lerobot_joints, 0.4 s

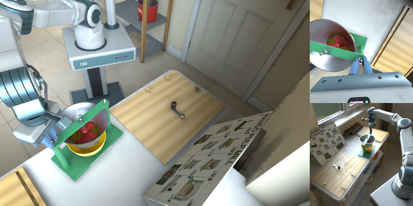R joints 49 67 77 60 116 -91 -43, 672 -220 190, 0 0 -100, 79 -62 0, 13. Torso joints 480. Base. Camera 1032 -101 724, -57 32 -76, 39 92 9
{"j1.pos": 48.5, "j2.pos": 67.1, "j3.pos": 77.0, "j4.pos": 59.7, "j5.pos": 116.3, "j6.pos": -91.0, "j7.pos": -43.2, "grip.pos": 12, "t1.pos": 479.9, "forward.pos": 0.0, "left.pos": 0.0, "turn_left.pos": 0.0}

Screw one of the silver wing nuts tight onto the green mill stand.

{"j1.pos": 47.5, "j2.pos": 64.6, "j3.pos": 71.7, "j4.pos": 59.5, "j5.pos": 120.8, "j6.pos": -88.8, "j7.pos": 7.1, "grip.pos": 0, "t1.pos": 480.3, "forward.pos": 0.0, "left.pos": 0.0, "turn_left.pos": 0.0}
